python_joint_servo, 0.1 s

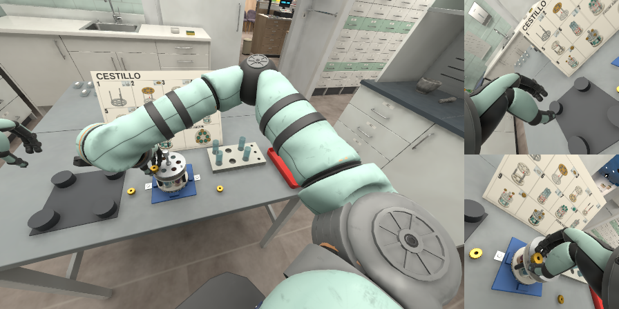R joints 107 41 -91 109 112 -120 172, 494 -78 116, 1 0 -100, 75 -66 0, 22, tips 13 22 104, 20 57 105, 5 57 106. L joints 119 62 -103 98 103 -55 61, 587 136 202, 0 0 -100, -94 34 0, 29, tips 12 -19 104, 20 -61 105, 5 -61 105. Torso joints 221. Base. Camera 141 -50 496, 52 -47 -71, -60 -79 9
right.servo_j([1.869, 0.716, -1.580, 1.895, 1.948, -2.097, 3.009])
right.gripper.move(0.022)
right.move_thumb(0.013, 0.022, 0.104)
right.move_index(0.020, 0.057, 0.105)
right.move_middle(0.005, 0.057, 0.106)
left.servo_j([2.081, 1.087, -1.802, 1.709, 1.798, -0.962, 1.057])
left.gripper.move(0.029)
left.move_thumb(0.012, -0.019, 0.104)
left.move_index(0.020, -0.061, 0.105)
left.move_middle(0.005, -0.061, 0.105)
torso.move(0.221)
base.move(0.000, 0.000, 0.000)

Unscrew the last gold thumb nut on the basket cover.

right.servo_j([1.870, 0.714, -1.582, 1.893, 1.952, -2.099, 3.005])
right.gripper.move(0.023)
right.move_index(0.019, 0.057, 0.105)
left.gripper.move(0.030)
left.move_thumb(0.012, -0.018, 0.104)
left.move_middle(0.005, -0.060, 0.105)
